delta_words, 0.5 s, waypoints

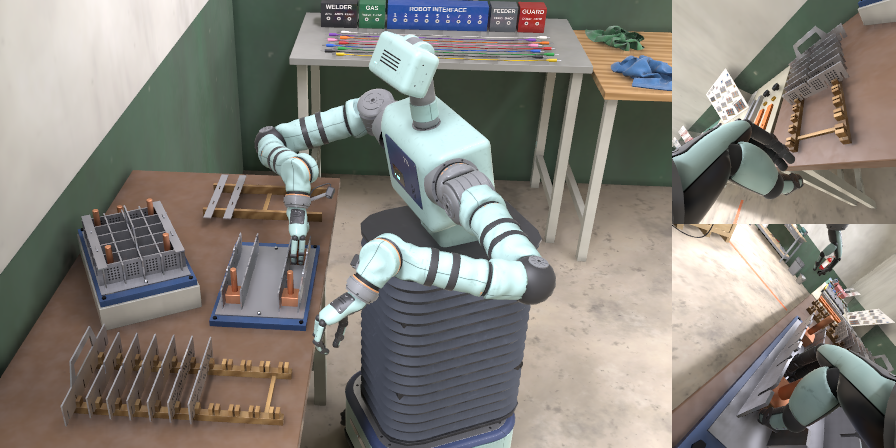R -85 1069 1605, -3 100 0, -7 0 -100, 36, tips 13 13 105, 18 62 106, 3 62 106. L -10 991 1182, -8 100 -4, 83 9 56, 14, tips 12 -26 105, 17 -52 106, 4 -53 106. Base. Camera 1105, 0 52 85, 100 0 0

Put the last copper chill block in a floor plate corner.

R right 0 open 11t500496500i500507500m500507500 L right 0 close 1t500500500m500500500 B500500500
